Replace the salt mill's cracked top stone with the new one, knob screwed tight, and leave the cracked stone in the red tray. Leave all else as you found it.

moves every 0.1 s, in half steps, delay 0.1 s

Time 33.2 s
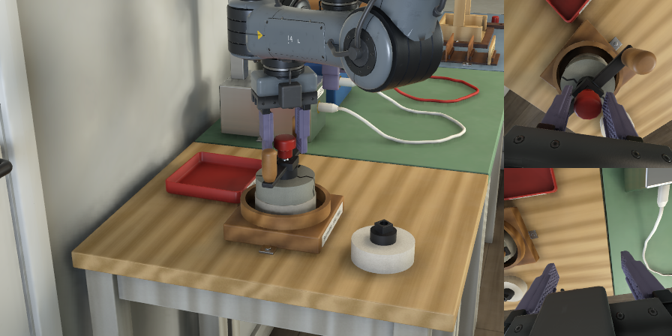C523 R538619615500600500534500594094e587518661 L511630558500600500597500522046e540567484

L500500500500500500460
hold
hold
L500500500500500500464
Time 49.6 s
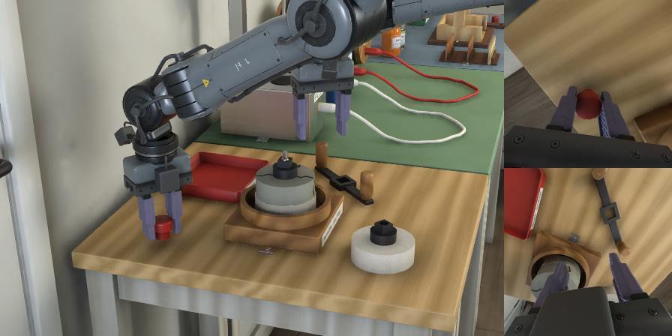C523 R526630577500600500598500522062e616567585 L462658544500600500587500549034e525559496

R444490424498516501500
R456516439498512501500
R472538460500510500500
R485554477500506500500
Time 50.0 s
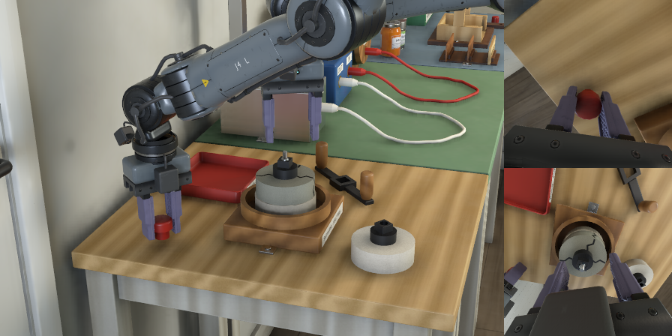C523 R514627561500600500600500508062e600569586 L462658543500600500587500549034e525559496

R493554491498504501500
R498544499
R500526500
hold
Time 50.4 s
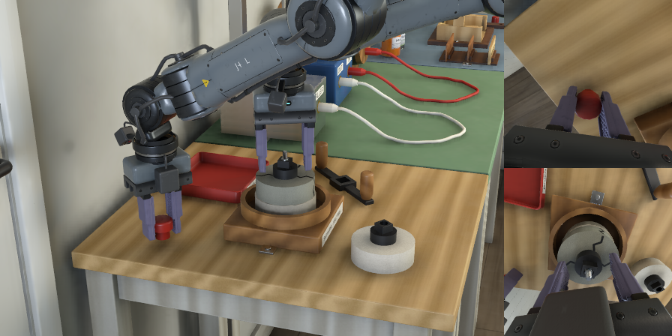C523 R512638558500600499600500504062e597569582 L462658543500600500587500549034e525559496

hold
R501500502500498500460
R501500502500500500460
R500500500500500500460
